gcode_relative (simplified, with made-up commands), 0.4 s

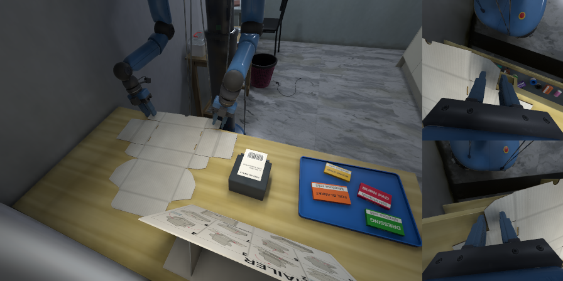R 388 -156 21, -1 29 -96, -18 94 29, 30. L 321 185 22, 10 -27 -96, -18 94 -29, 30. Base. Camera 897 492 635, -57 -35 -75, -45 89 -7

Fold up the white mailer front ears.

T1 G91 G1 X-4.2 Y19.3 Z30.6 A-6.7 B-3.3 C0.2 S30.4
T2 G91 G1 X3.0 Y-20.0 Z29.7 A7.4 B-0.7 C0.5 S29.6
M100 (base) 0.3 -0.1 0.0
